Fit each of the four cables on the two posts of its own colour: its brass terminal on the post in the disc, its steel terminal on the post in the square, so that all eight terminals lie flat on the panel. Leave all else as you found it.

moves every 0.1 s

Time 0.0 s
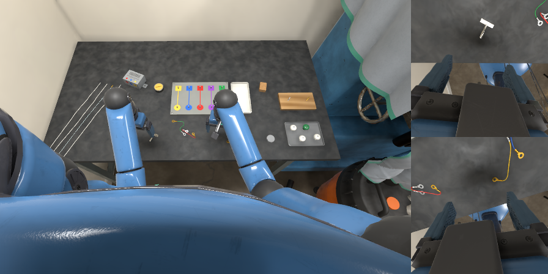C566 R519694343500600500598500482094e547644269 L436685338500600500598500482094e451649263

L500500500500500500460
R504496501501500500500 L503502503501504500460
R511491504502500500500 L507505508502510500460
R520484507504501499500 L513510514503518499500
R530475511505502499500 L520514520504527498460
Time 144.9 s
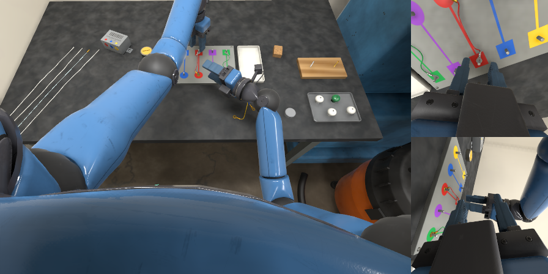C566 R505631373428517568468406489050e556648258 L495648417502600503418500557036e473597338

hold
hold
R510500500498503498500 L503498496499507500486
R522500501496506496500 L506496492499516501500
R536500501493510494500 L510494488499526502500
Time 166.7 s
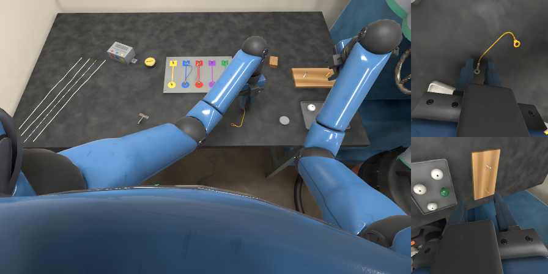C566 R608630371517589543482460590050e577632290 L542666358506598480404500471023e491624308

L499505500499500499491
L499511500
L500514500500500500500
L500513500
L500510500
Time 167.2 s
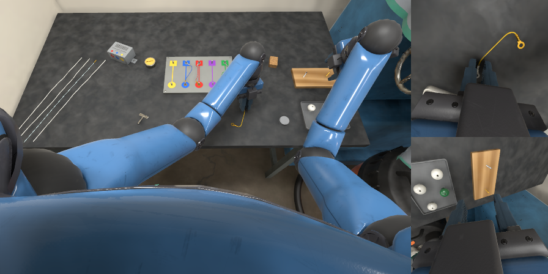C566 R608630371517589543482460590050e577632290 L542672358506598479404500471014e490625308

L500507500
L500503500
hold
L500500500500500500486
hold
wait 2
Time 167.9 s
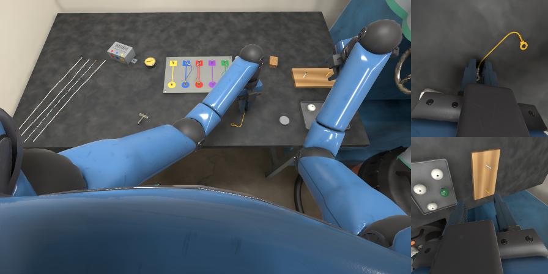C566 R608630371517589543482460590050e577632290 L542674359506598479404500471009e490625308

hold
hold
hold
hold
L500491500
L500480501501500499500
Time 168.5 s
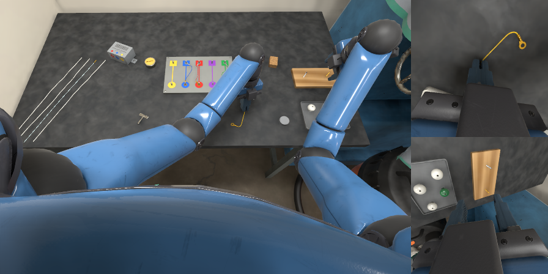C566 R608630371517589543482460590050e577632290 L542671359506598480404500471003e490625308

L502471502507500494500
L502465503512499489500
R499499499 L495463507513498488500
L485466515512497490500
L471481525508495495500
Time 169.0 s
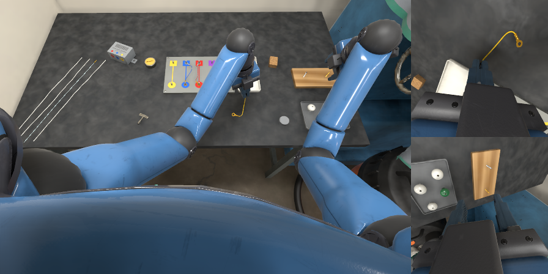C566 R608630371517589543482460590050e577632290 L540654363523597499407522471003e484630304

L458495534504493499500
L452501537502491500500
L450502537502491500500
L450501535498491502500
L450501534494491504500
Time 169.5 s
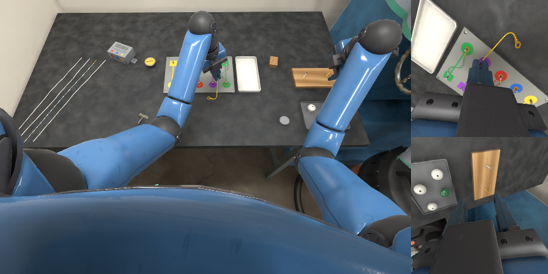C566 R608630371517589543482460590050e577632290 L511653384522597505413522455003e473629312

L451501534493491505500
L451501534493492504500
L451501534494492503500
L451501534496491502500
L452501534497491501500
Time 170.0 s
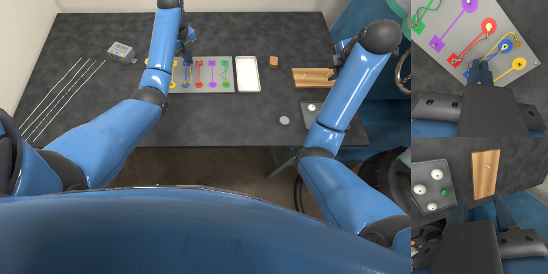C566 R608630371517589543482460590050e577632290 L483654403517598496421511439003e463617327

L455504532498492501500
L468515523499494501500
L483525513499497501500
L494524505498499501500
L499517501
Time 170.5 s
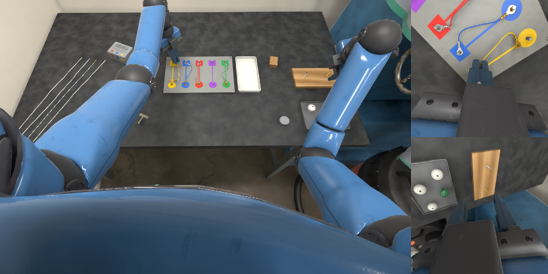C566 R608630371517589543482460590050e577632290 L471664412516598492426507433003e457605336

L501509499499500500500
L501503499
hold
hold
hold
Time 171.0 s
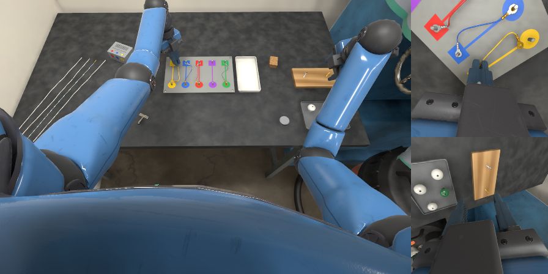C566 R608630371517589543482460590050e577632290 L471666412516598492426507433003e457604337

L498500502
L497502504
L498503503
L499504501
L500506500
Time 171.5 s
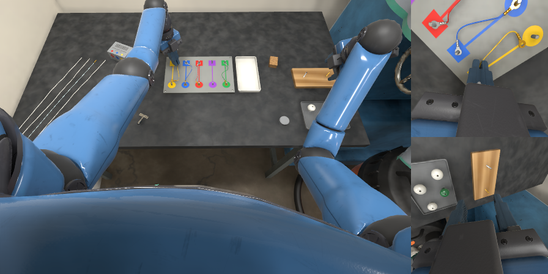C566 R608630371517589543482460590050e577632290 L471667413516598491426507433003e456601339

L500506499
L500509500
L500510500499500500517
L500505500
hold
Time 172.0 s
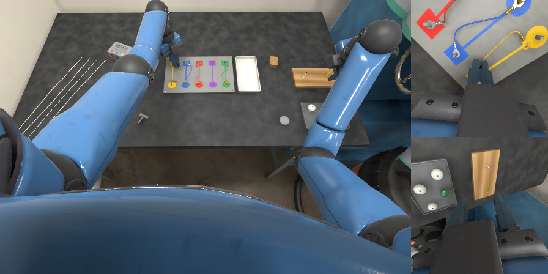C566 R608630371517589543482460590050e577632290 L471671413516598491426506433003e456600340

hold
hold
hold
hold
hold
L499493499
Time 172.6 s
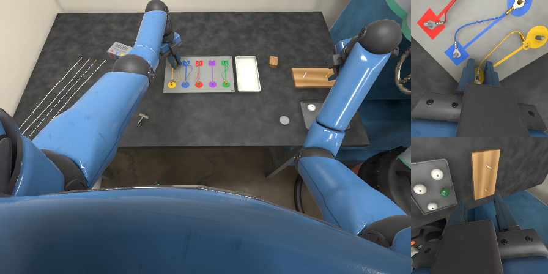C566 R608630371517589543482460590050e577632290 L471670413516598491426506433020e456600340

L499486498500498500500
L501484491499489500503
L502487481497479499500
L502491473496472498500
L502495469495467498500
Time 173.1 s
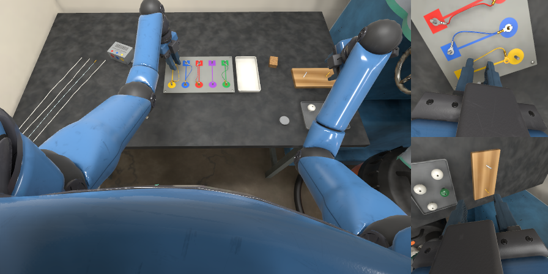C566 R608630371517589543482460590050e577632290 L471663404520598494453504412023e455614330

L502498469495466498500
L503499472496469497500
L502499479497476497500
L501499486498484498500
L501500493499492499500
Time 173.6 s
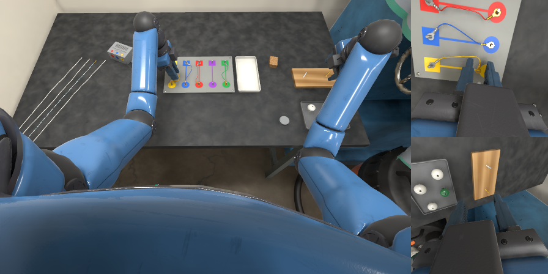C566 R608630371517589543482460590050e577632290 L472663393526597500497501400023e454629317

hold
hold
L501505499499500500491
L501511499
L501514499
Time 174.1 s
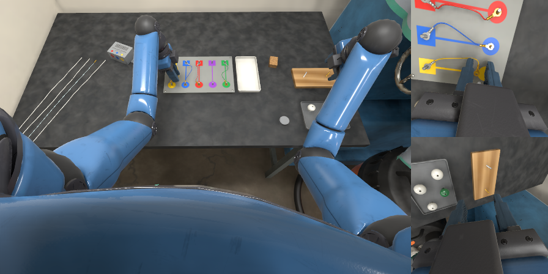C566 R608630371517589543482460590050e577632290 L472666392526597499498499400023e454629316

L501513499
L500510500
L500507500
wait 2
L500500500
L500500500500500500486
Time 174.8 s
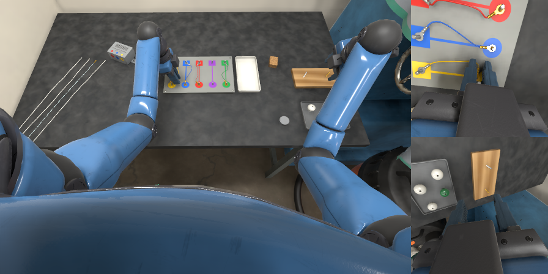C566 R608630371517589543482460590050e577632290 L473670392526597499498499400014e454630315

hold
hold
hold
hold
hold
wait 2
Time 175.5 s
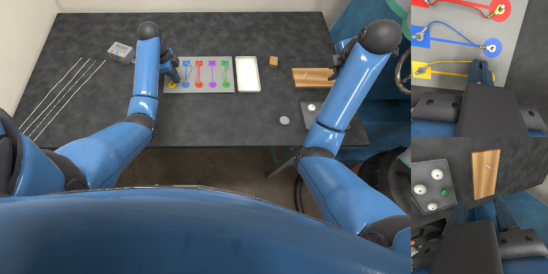C566 R608630371517589543482460590050e577632290 L473670392526597499498499400003e454630315

L502499500500493500500
L504497501500486500500
L503498501500481500500
L501499501500477500500
L500500501500474500500
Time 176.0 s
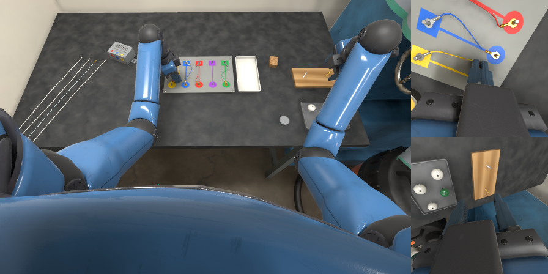C566 R608630371517589543482460590050e577632290 L474670393525597506526499404003e455632311

L499499502501472500500
L499500502501472500500
L499500502500472500500
L500500501500470499500
L500498501500471499500
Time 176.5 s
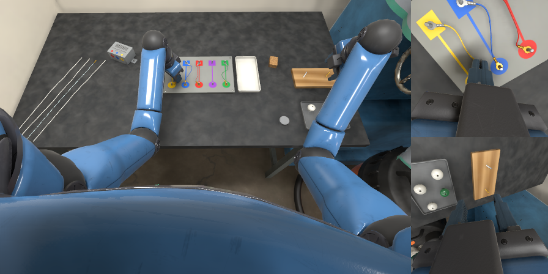C566 R608630371517589543482460590050e577632290 L473670394517596520577499436003e456636306

L498493502500480500500
L496489502499489501500
L494491500496495503500
L492495498492499505500
L495497499494500504500
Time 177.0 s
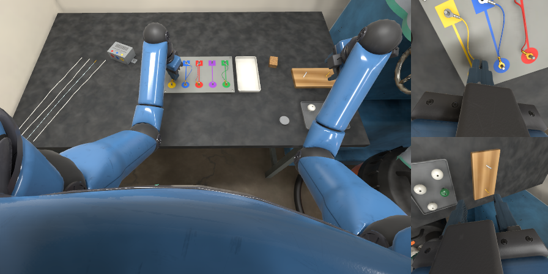C566 R608630371517589543482460590050e577632290 L471666394510598515586500449003e457634309

hold
hold
hold
L498501499500500501500
L497503498499500501500
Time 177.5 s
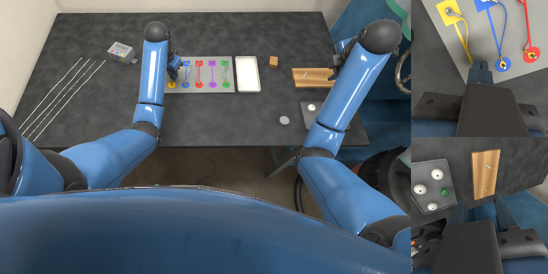C566 R608630371517589543482460590050e577632290 L470666393508599514586501449003e457634310

L499504498
L500505499
L500506500503500498500
L500506500506500497500
L499506499508500495500
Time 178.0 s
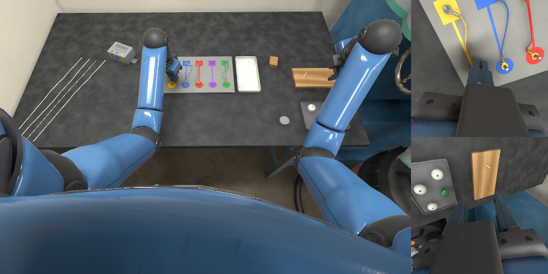C566 R608630371517589543482460590050e577632290 L470669393511597520586500449003e456636307

L499505499509500494533
L500503500506500496500
hold
L500500500
hold
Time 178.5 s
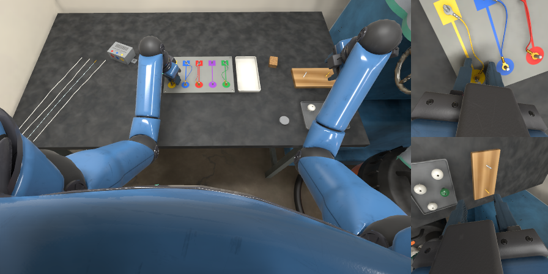C566 R608630371517589543482460590050e577632290 L470670393516595526586500449029e455639302

hold
hold
hold
L500492500
L499481500
L497469504500500502500
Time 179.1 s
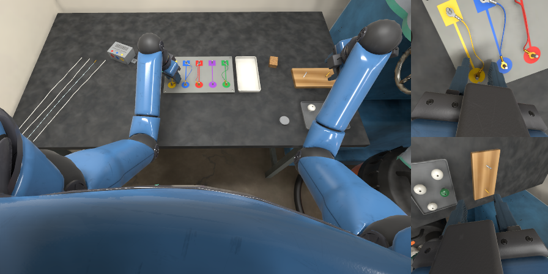C566 R608630371517589543482460590050e577632290 L470666393516595527586500449036e455638302

L493461508499499504500
L489461514499499506500
L485467518498499508500
L487476515498499508500
L492485510499500505500
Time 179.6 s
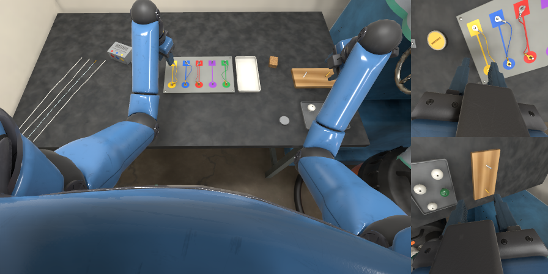C566 R608630371517589543482460590050e577632290 L464648400504597525586509450036e456629316

L496493504
L498497501500500501500
hold
hold
hold
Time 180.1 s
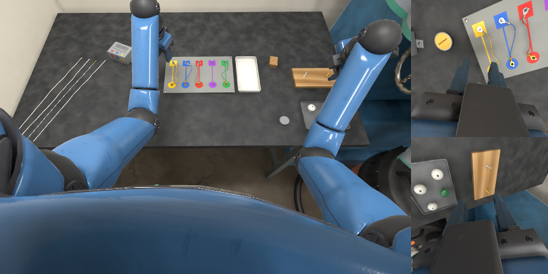C566 R608630371517589543482460590050e577632290 L463646402502597524586511450036e456628318

hold
hold
hold
hold
hold
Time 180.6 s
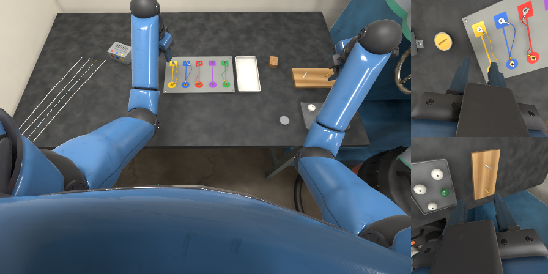C566 R608630371517589543482460590050e577632290 L463646402502597524586511450036e456628318

done
